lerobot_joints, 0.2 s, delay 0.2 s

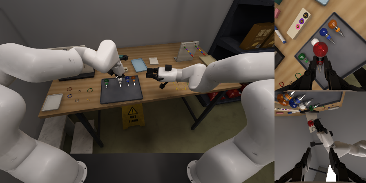R joints 22 7 -20 129 98 82 53, 535 -84 182, 17 98 -3, -97 18 15, 47. L joints 19 3 4 117 -12 40 -7, 583 124 131, 38 -3 -93, -58 -79 -21, 19. Camera -24 0 644, 66 0 -75, -1 -100 0
{"right_j1.pos": 21.5, "right_j2.pos": 6.6, "right_j3.pos": -20.0, "right_j4.pos": 129.0, "right_j5.pos": 98.5, "right_j6.pos": 82.0, "right_j7.pos": 53.1, "right_grip.pos": 53, "left_j1.pos": 19.1, "left_j2.pos": 2.9, "left_j3.pos": 4.4, "left_j4.pos": 116.9, "left_j5.pos": -11.5, "left_j6.pos": 39.6, "left_j7.pos": -7.2, "left_grip.pos": 21}

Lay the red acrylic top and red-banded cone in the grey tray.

{"right_j1.pos": 21.0, "right_j2.pos": 6.4, "right_j3.pos": -19.4, "right_j4.pos": 129.0, "right_j5.pos": 98.3, "right_j6.pos": 81.8, "right_j7.pos": -2.6, "right_grip.pos": 53, "left_j1.pos": 18.5, "left_j2.pos": 7.8, "left_j3.pos": 1.3, "left_j4.pos": 115.1, "left_j5.pos": -12.7, "left_j6.pos": 40.5, "left_j7.pos": 22.6, "left_grip.pos": 0}
